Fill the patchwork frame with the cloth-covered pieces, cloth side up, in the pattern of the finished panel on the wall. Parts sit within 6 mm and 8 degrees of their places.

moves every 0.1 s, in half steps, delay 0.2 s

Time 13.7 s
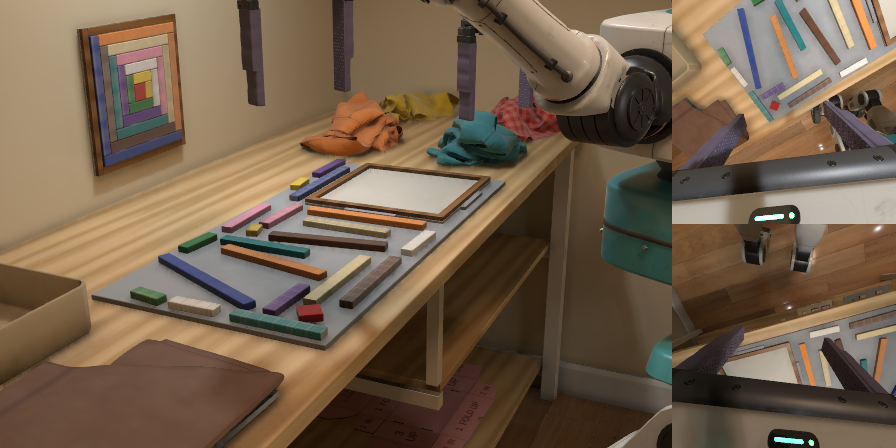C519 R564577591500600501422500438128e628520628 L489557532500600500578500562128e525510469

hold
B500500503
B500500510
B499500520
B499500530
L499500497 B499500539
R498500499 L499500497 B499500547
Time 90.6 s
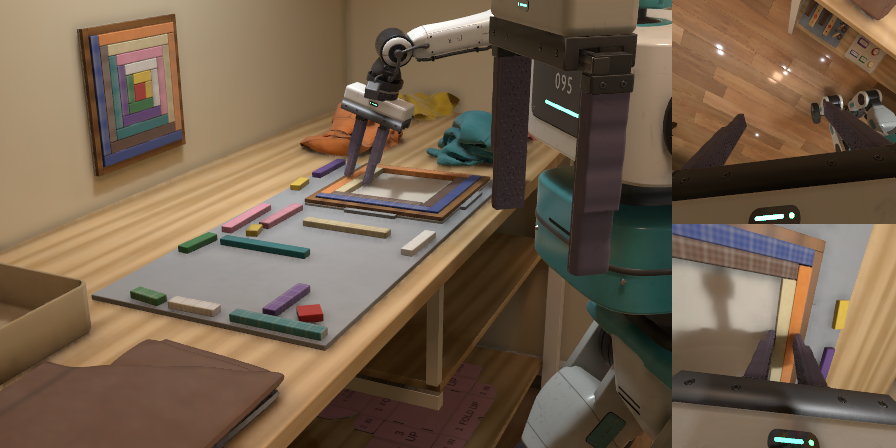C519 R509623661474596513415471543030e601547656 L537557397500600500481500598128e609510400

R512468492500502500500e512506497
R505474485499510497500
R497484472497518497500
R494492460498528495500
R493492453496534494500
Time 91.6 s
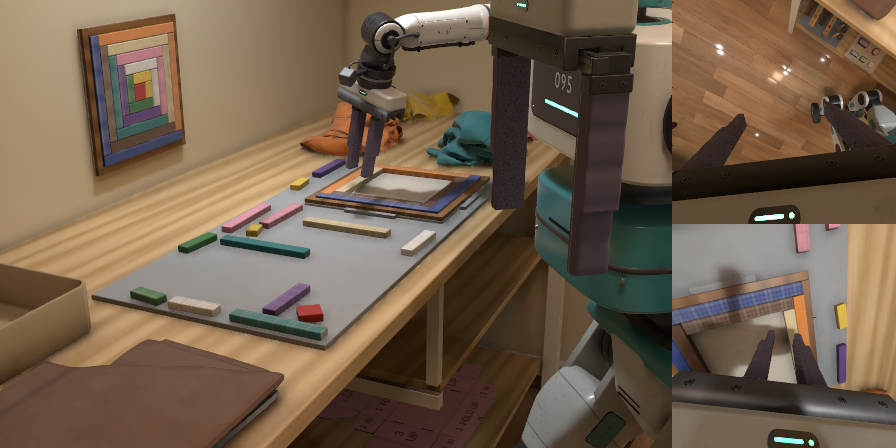C519 R510615644485597517436477574030e592548658 L537557397500600500481500598128e609510399

R492498450495536496500
R493498448493536497500
R493500448492538498500
R492500450492538498500
R492500450493536497500
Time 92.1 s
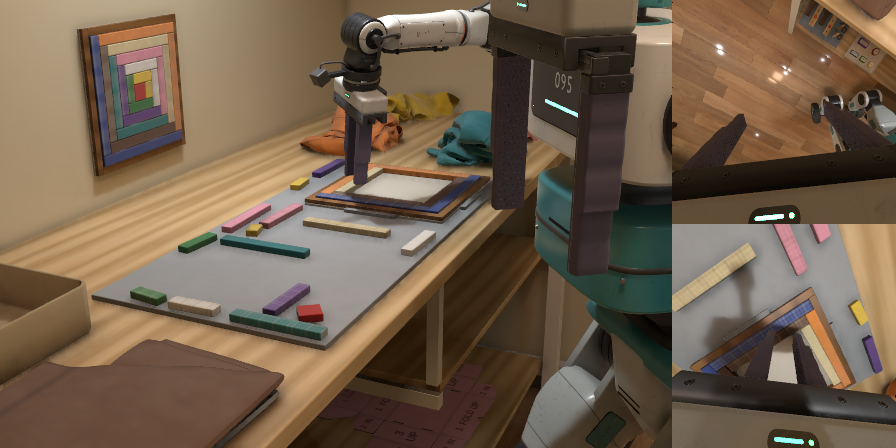C519 R508614630494599515465484592030e577551658 L537557397500600500481500598128e609510399

R492502450494536499500
R493502448494536499500
R493502448494536499500
R492504450493538501500
R492506450493538501500
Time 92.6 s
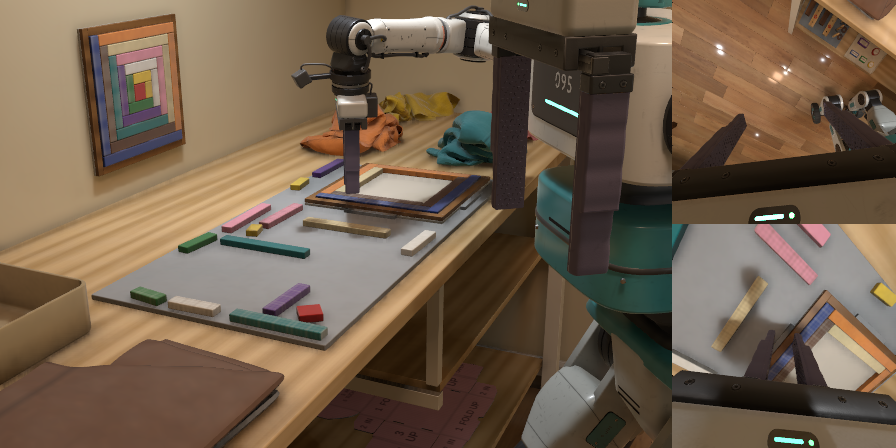C519 R506615616500600509499491600030e565555656 L537557397500600500481500598128e609510399

R493506448493536501500
R493506448493536501500
R492506450492536503500
R494508460495530502500
R495508472495522502500
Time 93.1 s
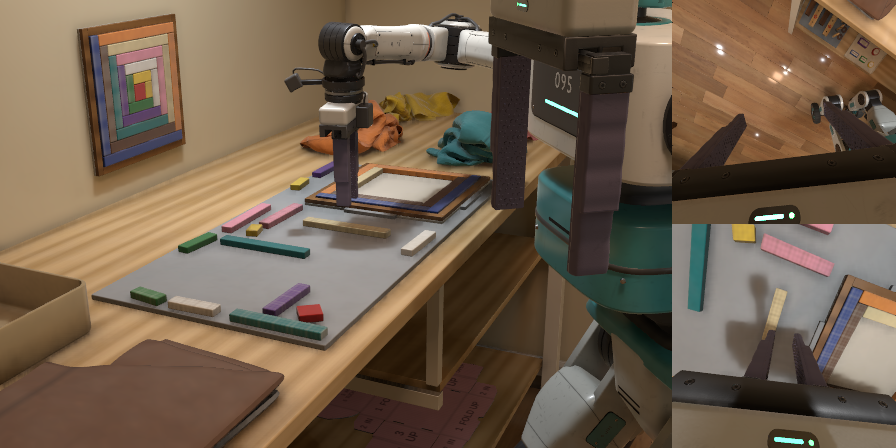C519 R503616602501600503534497594030e556558653 L537557397500600500481500598128e609510399

R497504483497512501500
hold
hold
hold
hold
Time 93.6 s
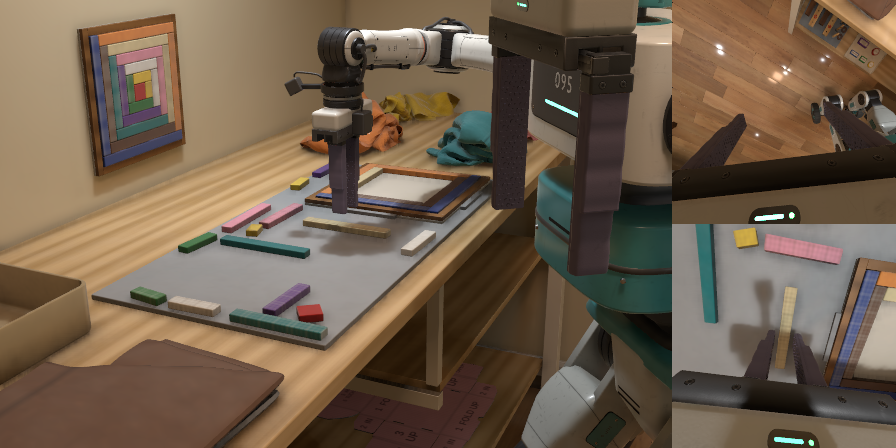C519 R503617596500600500547500589030e552559652 L537557397500600500481500598128e609510399

hold
R501500503
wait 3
R500524500
R502544501500498500500
R502540501
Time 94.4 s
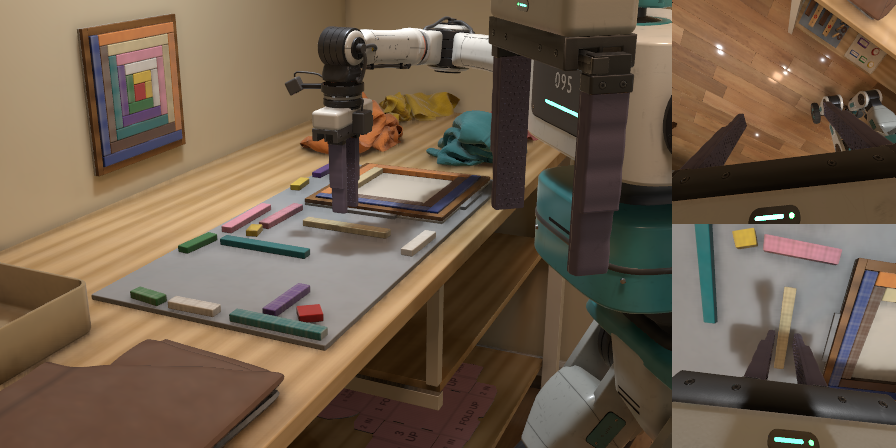C519 R503617596500600500546500589030e553559652 L537557397500600500481500598128e609510399

R500526500
R500512500
hold
R500500500
R500500500500500500484
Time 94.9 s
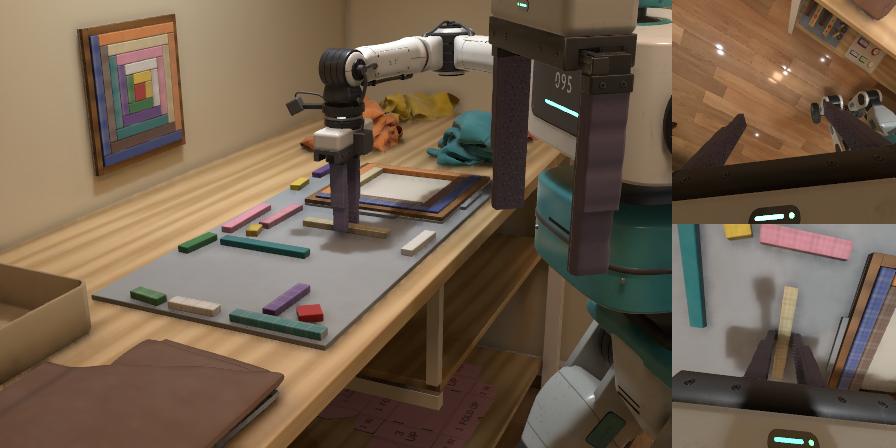C519 R503626597500600500546500589030e553560652 L537557397500600500481500598128e609510399

hold
hold
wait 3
R498500499500500500491
hold
R500500500
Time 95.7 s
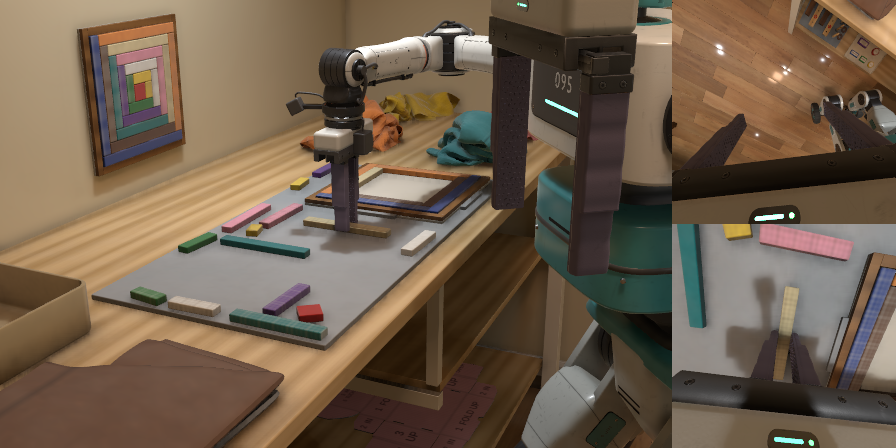C519 R503626597500600500546500589020e553560652 L537557397500600500481500598128e609510399

hold
hold
R500480500
R501462503
R510460518
R522468539
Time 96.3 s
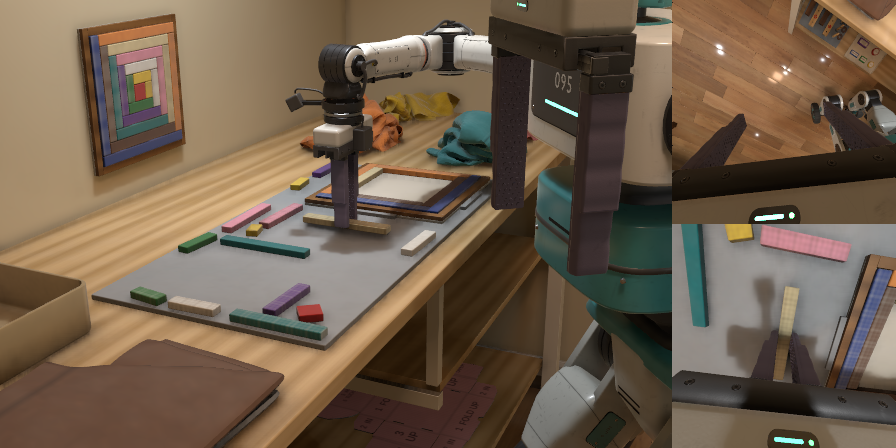C519 R503623597500600500546500589020e553560652 L537557397500600500481500598128e609510399

R533474562
R539480577
R543488584500500500500e596472520
R545494584e597482514
R547496585e593480503
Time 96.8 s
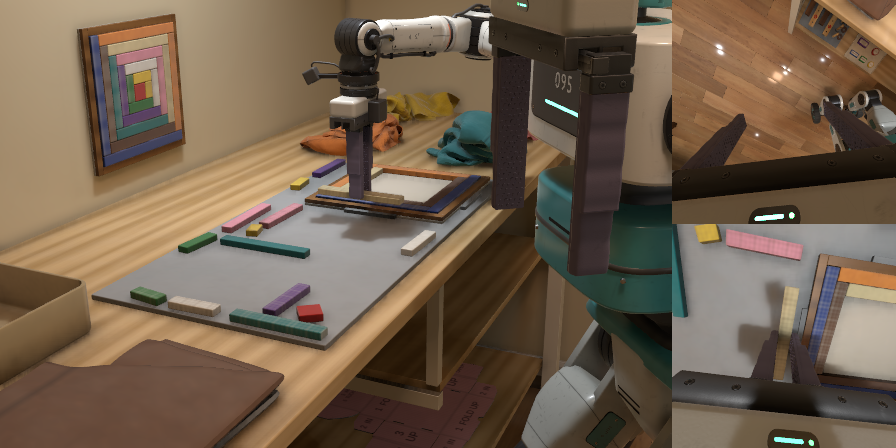C519 R511615612500600500546500589020e568554657 L537557397500600500481500598128e609510399

R545498584e587478498
R544500586
R544500586
R546504587
R544504586
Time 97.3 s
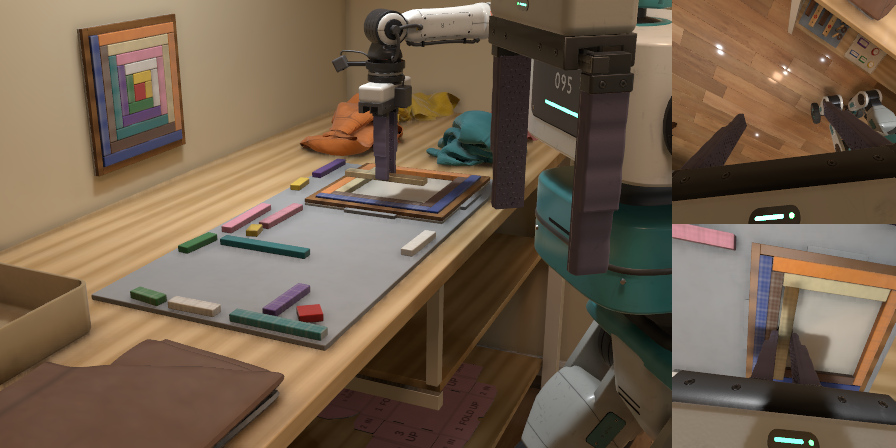C519 R523615636500600499546501589020e593548658 L537557397500600500481500598128e609510400

R544508586e553496485
R542510581e543504487
R535508567e529498489
R525508551e521496492
R513506528
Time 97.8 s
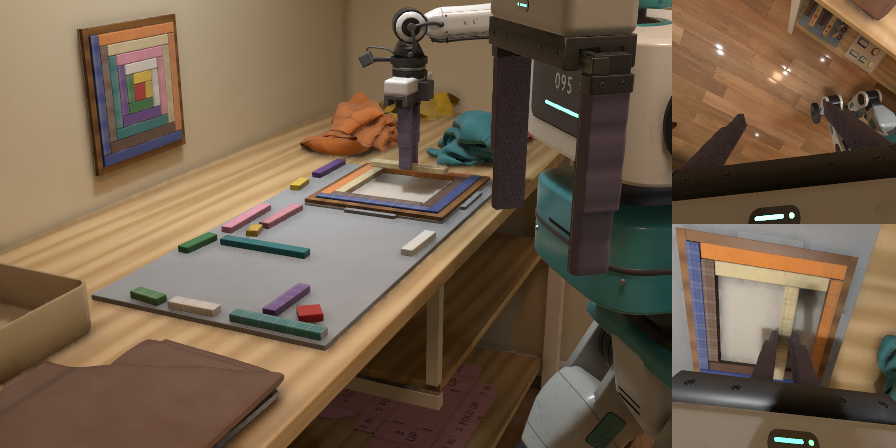C519 R535617659500600499546501589020e609546654 L537557397500600500481500598128e609510400

hold
hold
hold
hold
R503516499496498494500
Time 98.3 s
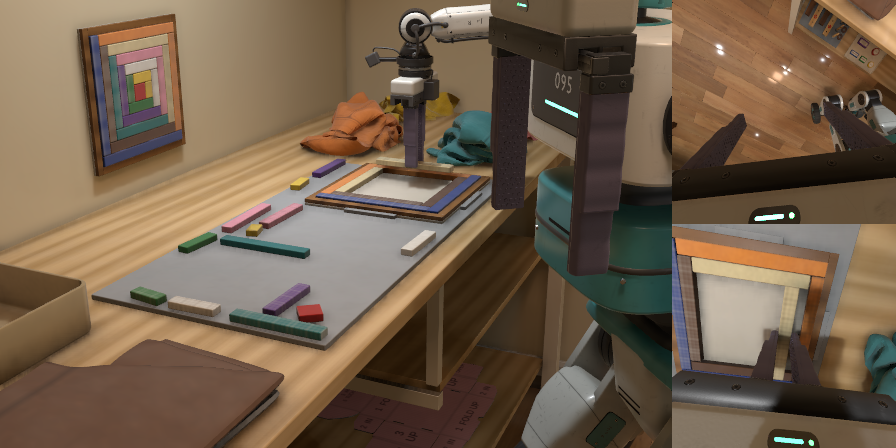C519 R538618664500600500546500589020e612545653 L537557397500600500481500598128e609510400

R503528497493498490500
R497522501
R494510504
R497510503505500504500
R497516501507500510510
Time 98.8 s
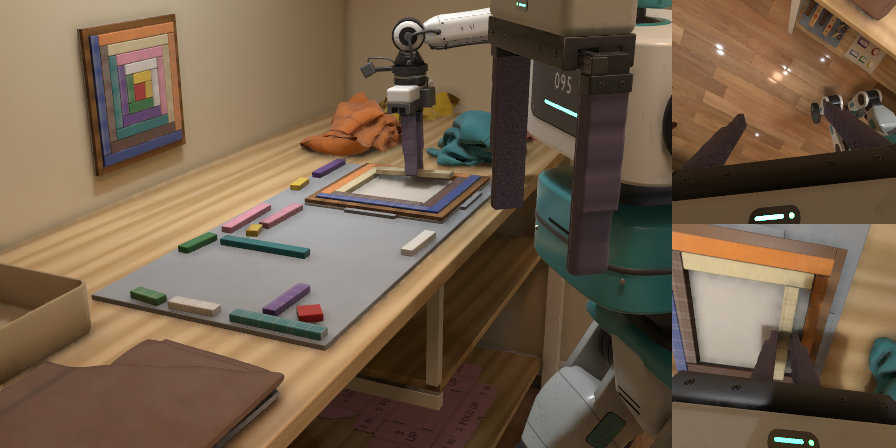C519 R538622664504600497545501589020e608545654 L537557397500600500481500598128e609510400

R500516500503500508500
R500508500
hold
hold
R501500498
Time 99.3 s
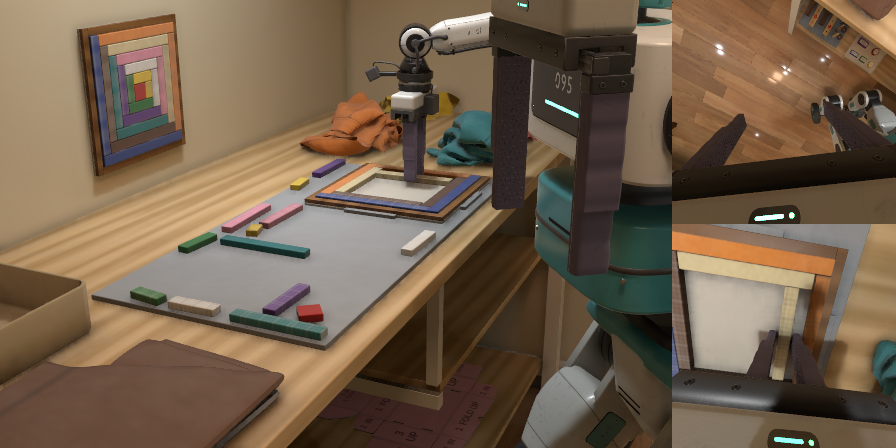C519 R537625664500600500545500589030e611545653 L537557397500600500481500598128e609510400

hold
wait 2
R500498500508500497500
R500498500515500491500
R500496500518500490500
R499496502517500492500
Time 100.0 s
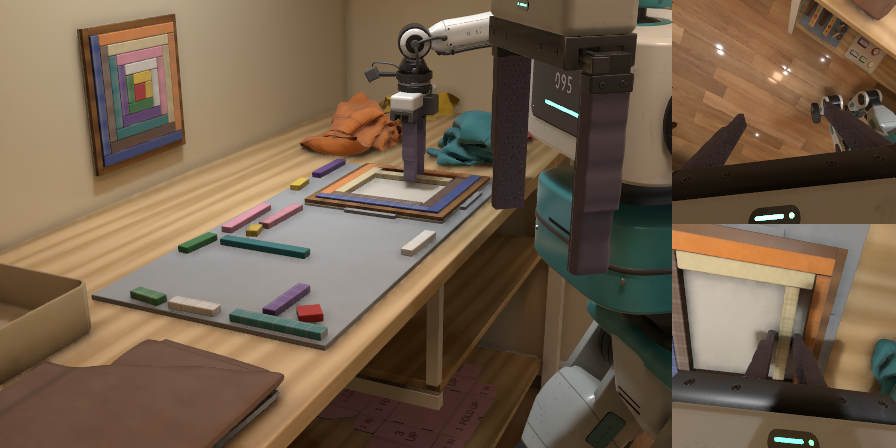C519 R538624664501600504545496589030e611545653 L537557397500600500481500598128e609510400

R502496501517500492500
R502498501518500490500
R501498503518500490500
R500496504515500491500e481506507
R508498517509500495500
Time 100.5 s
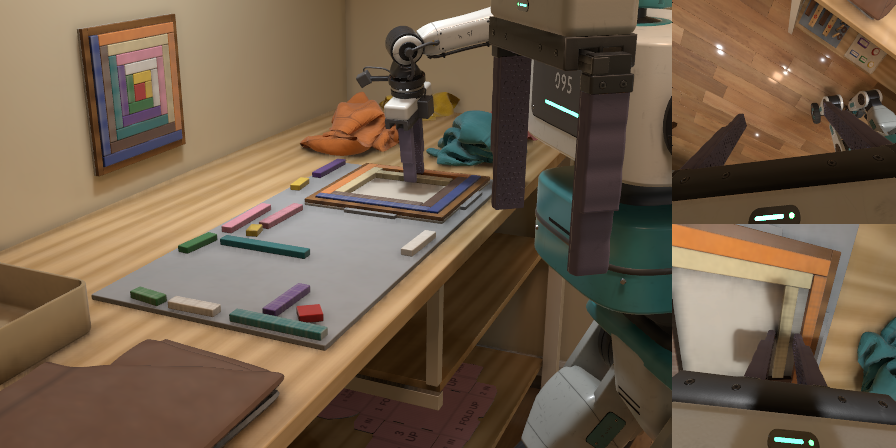C519 R538624664510597520544477587030e605543654 L537557397500600500481500598128e609510400

R512500526
R515500525
R510500516
R505500509
hold
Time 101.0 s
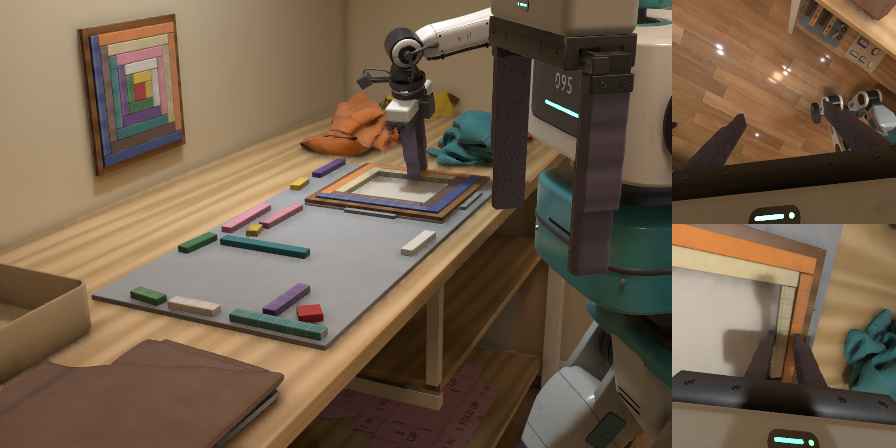C519 R540623669513596526543471586030e605543655 L537557397500600500481500598128e609510400

hold
R497498497
R495494491
R492480488
R491468485
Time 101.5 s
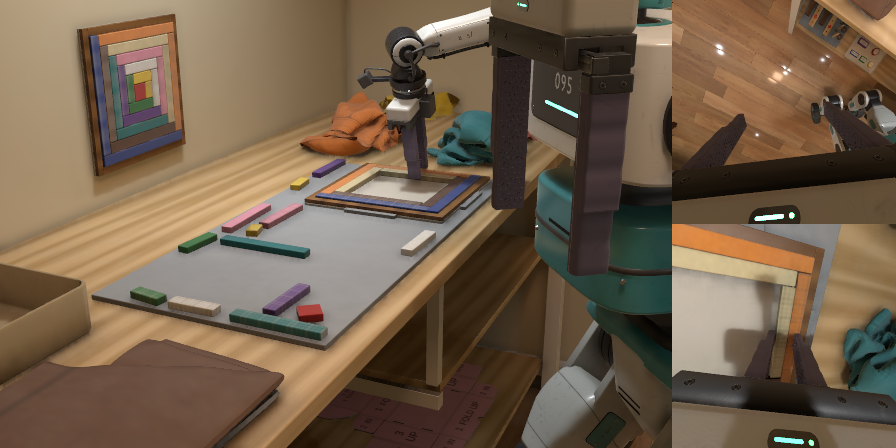C519 R540623669513596525543472586030e605542654 L537557397500600500481500598128e609510400

R480472471
R464482453497500501500
R448488432495500502500
R437490416492500503500
R431492411491500505500
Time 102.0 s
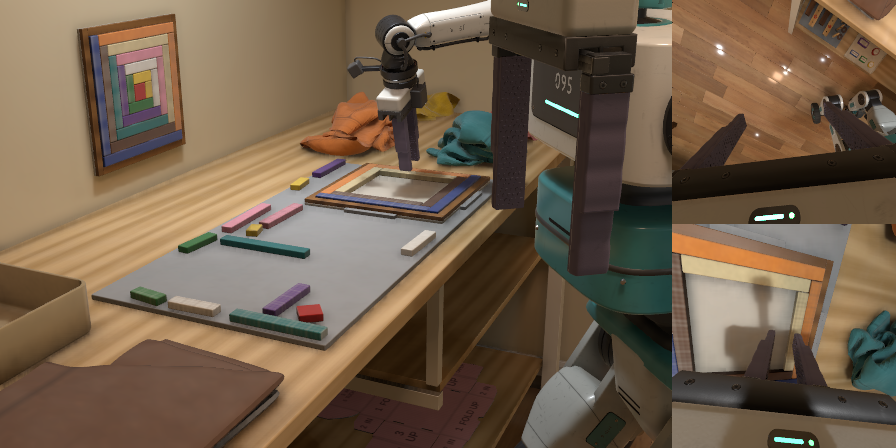C519 R534616660512596524543473586030e601543656 L537557397500600500481500598128e609510400

R431496411491500505500
R433496412492500503500
R432496409492500503500
R432498409491500505500
R431500411491500505500
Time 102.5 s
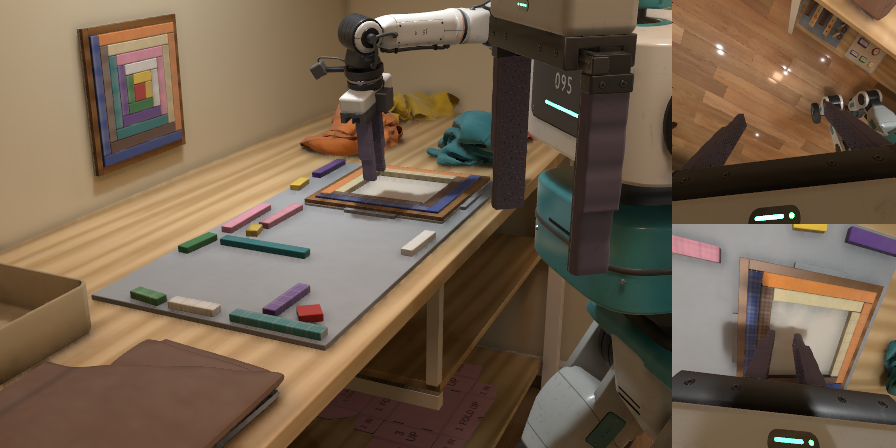C519 R515615635509598517544481588030e578550658 L537557397500600500481500598128e609510400

R431500411491500505500
R431502411494500504500e408524466
R431502411493498506500
R433502412491498505500
R433506412491500505500
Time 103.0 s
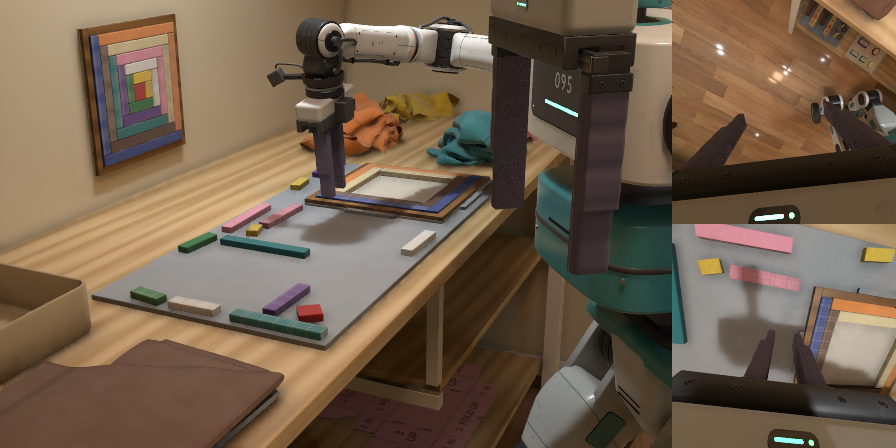C519 R496614610505599510544488589030e552559652 L537557397500600500481500598128e609510400

R431506411493500506500
R432508409493500506500
R434508413491500505500
R445508428
R460508449496500505500
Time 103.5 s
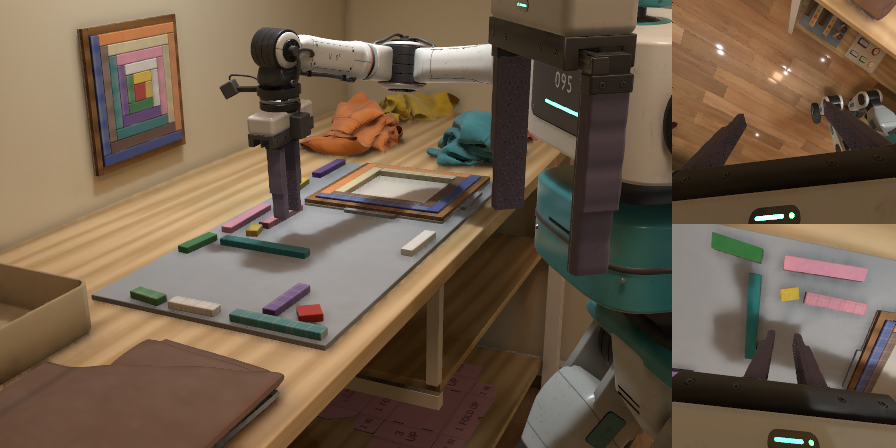C519 R477616585502600503544496590030e530564636 L537557397500600500481500598128e609510399

R479504473
hold
R498500499
hold
R500504500
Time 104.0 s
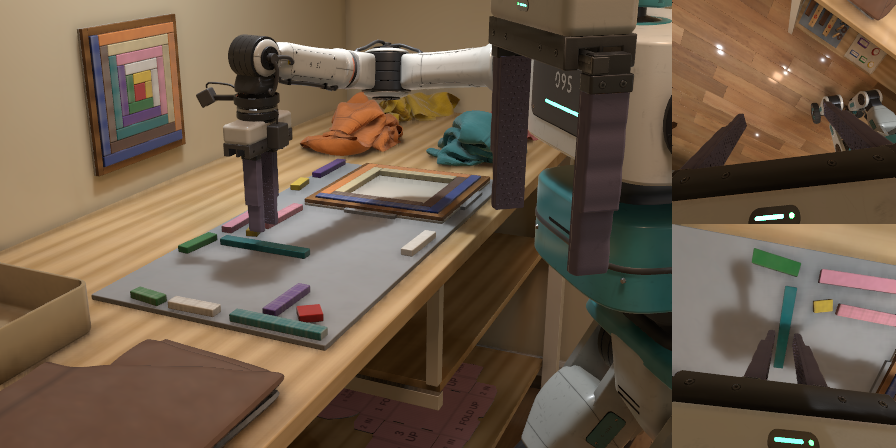C519 R470617575500600500544500590030e522566627 L537557397500600500481500598128e609510399

R499524502498500499500
R497542501
R499540502
R500526500
R500514500
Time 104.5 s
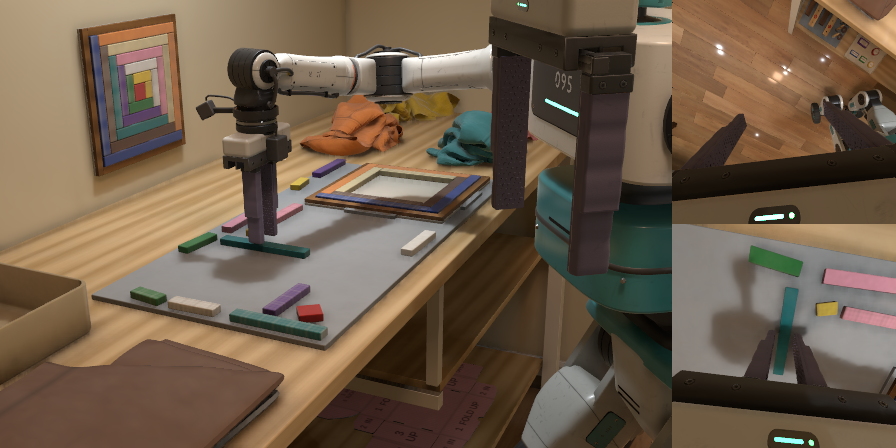C519 R469623575500600499545500590030e523568627 L537557397500600500481500598128e609510399

hold
hold
R500498500500500500484
hold
R500500500
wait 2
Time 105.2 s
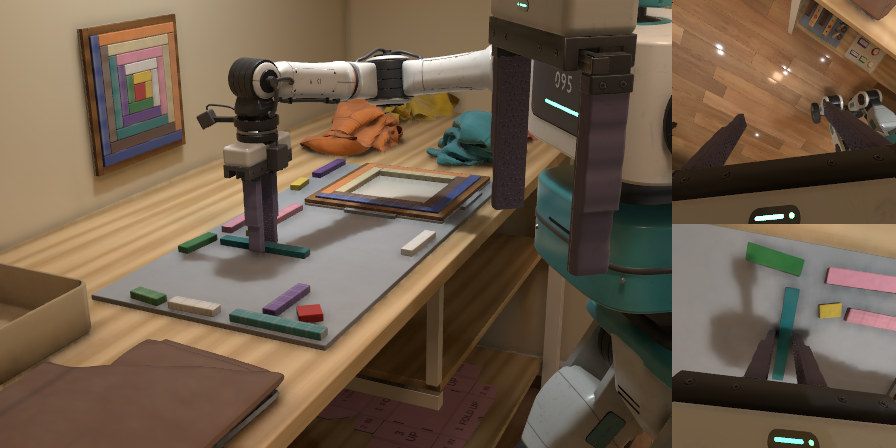C519 R469626576500600500544500590030e523569627 L537557397500600500481500598128e609510399

hold
R500500500500500500491
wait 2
R500482500
R504462502
R516462514500492500500
R530472529500482500500
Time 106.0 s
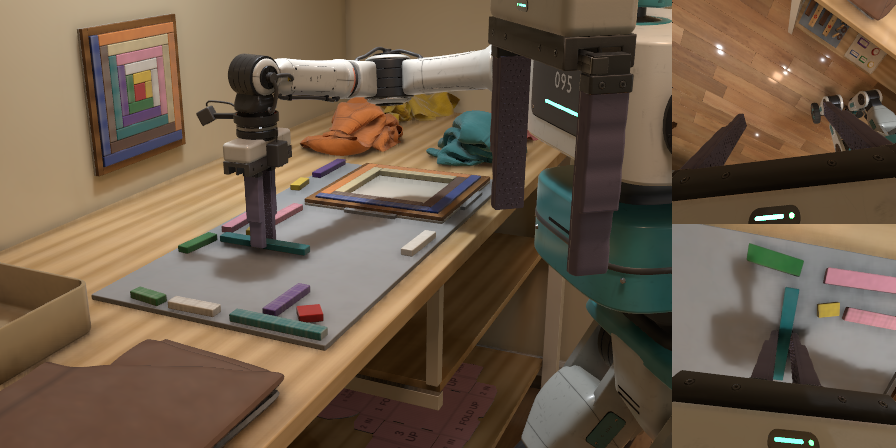C519 R469623576500600499544501590020e523569627 L537557397500600500481500598128e609510399

R543478542500472500500
R552482550500466500500
R559488554501464498500
R559494554501464498500
R557496553501464498500
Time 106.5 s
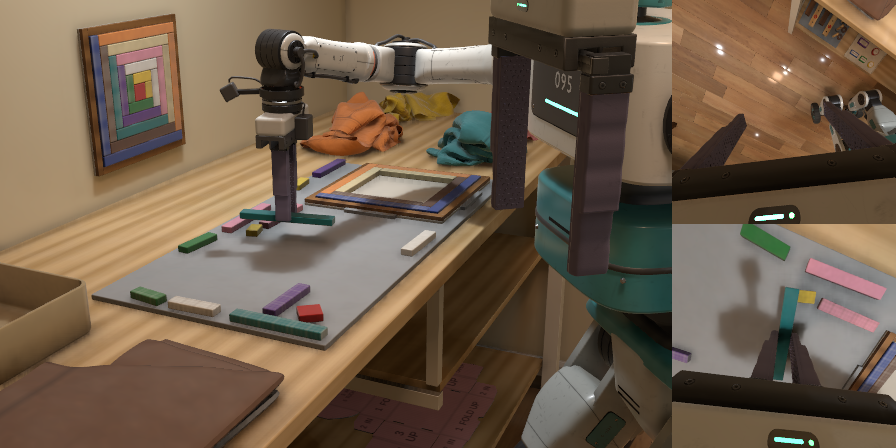C519 R480616586499600500523501597020e531565637 L537557397500600500481500598128e609510399

R557496553499464497500
R557498553498464499500
R559498554500464500500
R559498554500464500500
R556498555501464498500
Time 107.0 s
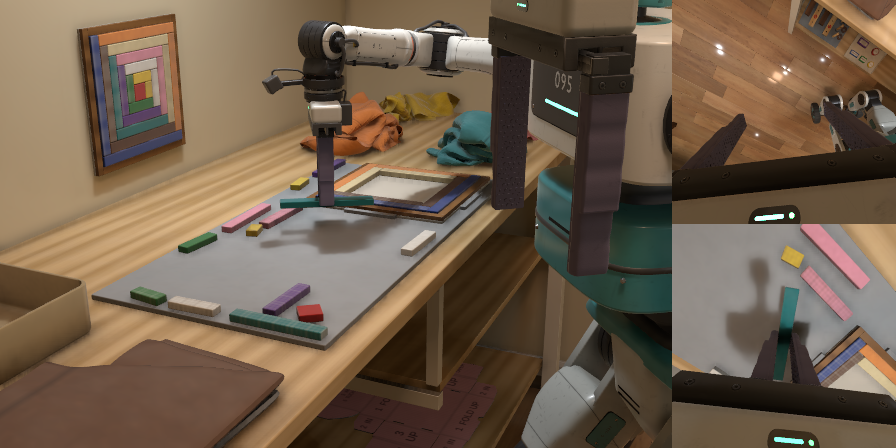C519 R496615601499600499488501599020e549560650 L537557397500600500481500598128e609510399

R557500553501464498500
R557500553500464500500e584474519
R557502553500464500500e587476511
R556502555500464500500e586474504
R559504554501462498500e589468499
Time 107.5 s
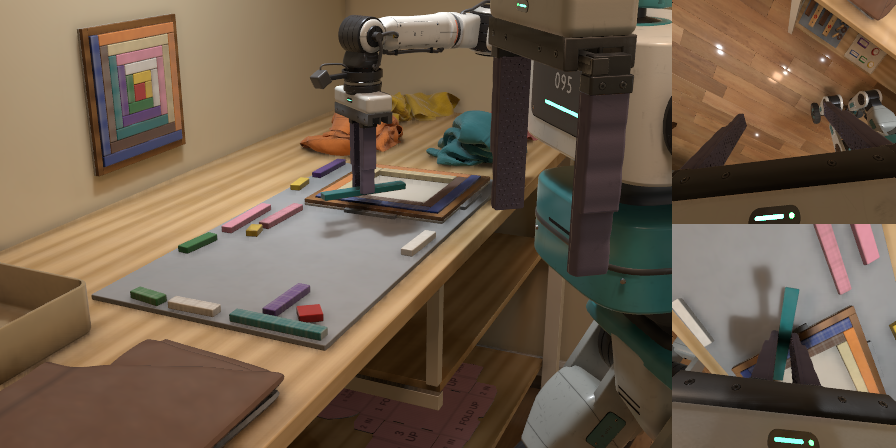C519 R512615615499600500454500589020e572552658 L537557397500600500481500598128e609510399

R557504553500462500500e587472492
R556504555501464498500
R557504553501464498500
R557506553500464500500
R555506552500464500500
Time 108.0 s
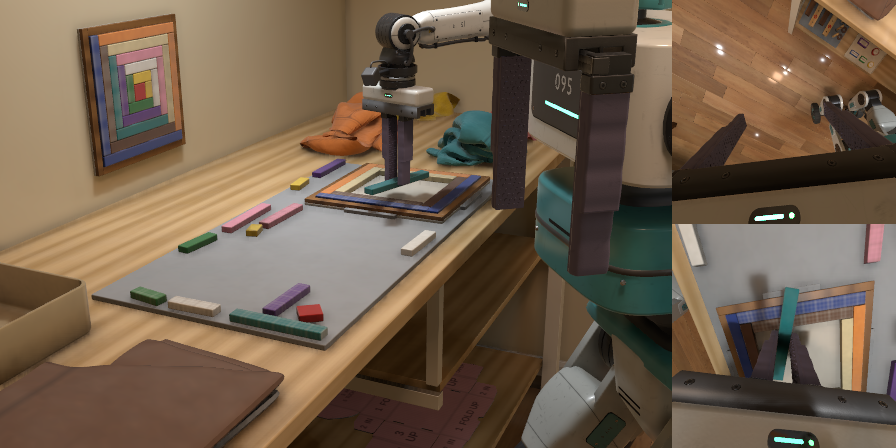C519 R528616630500600500426500568020e597545657 L537557397500600500481500598128e609510400

R548506544500470500500
R533506533500478500500
R518504517501488498500e520506494
Re502506501
hold
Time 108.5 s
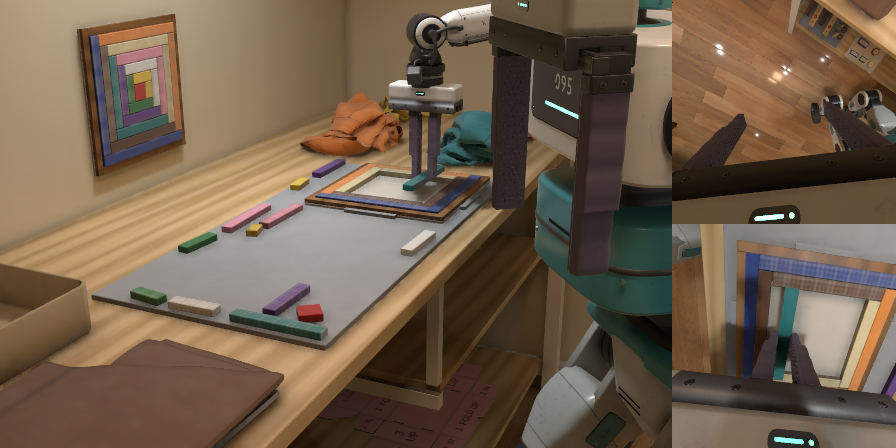C519 R541618642499600499411500546020e615541651 L537557397500600500481500598128e609510400

hold
R499514502505500498500
R499528502511500496500
R497522497508500497500
R497510492
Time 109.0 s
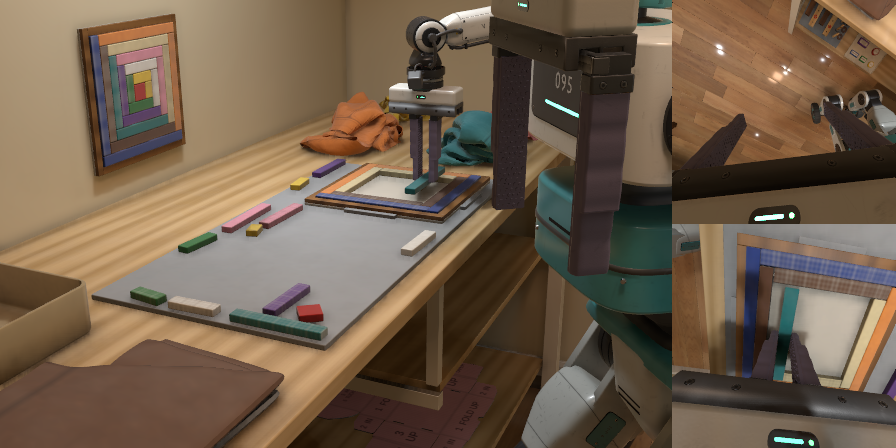C519 R541620642501600502411500545020e614542651 L537557397500600500481500598128e609510400

R498510495495500502500
R500516500489500504510
R499514502
R501506503499500502500
hold
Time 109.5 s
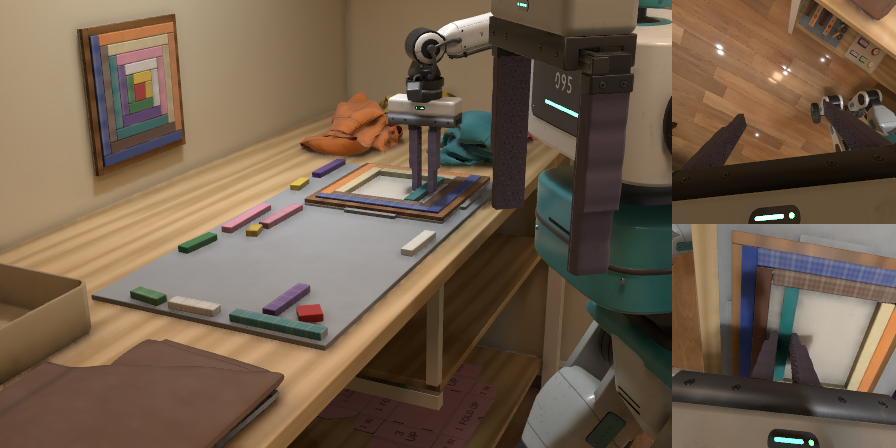C519 R541625641501600500411501545020e613542652 L537557397500600500481500598128e609510400

hold
hold
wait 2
R500498500494500493500
R500498500491500485500
R498498499492500483500
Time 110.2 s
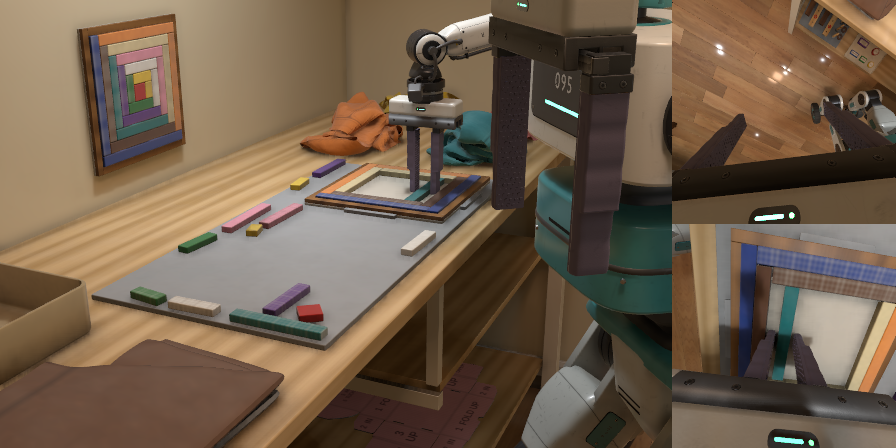C519 R541625642501600500411501545030e614542651 L537557397500600500481500598128e609510400

R500496500492500483500
R502496501490500482500
R501496498490500482500
R501496498492500483500
R503496497494500484500
